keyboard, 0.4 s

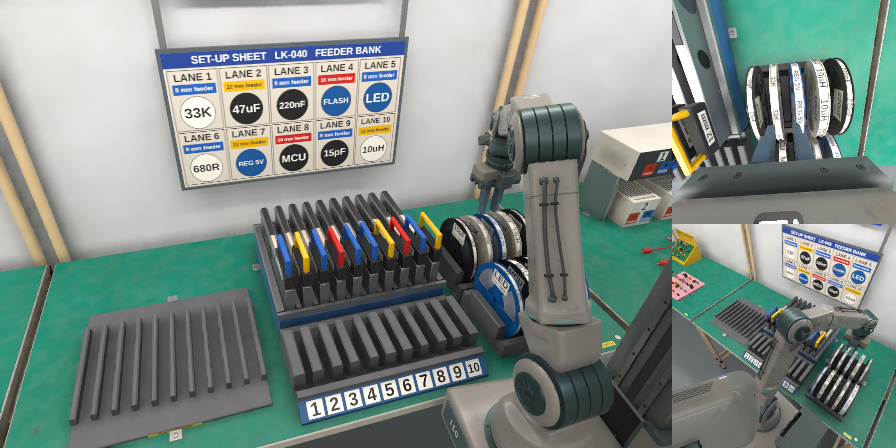R 399 623 963, 0 100 0, 96 0 29, 24. Base. Camera 827, 2 58 81, 100 -3 0

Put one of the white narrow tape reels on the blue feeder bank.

> d3 f11 w6
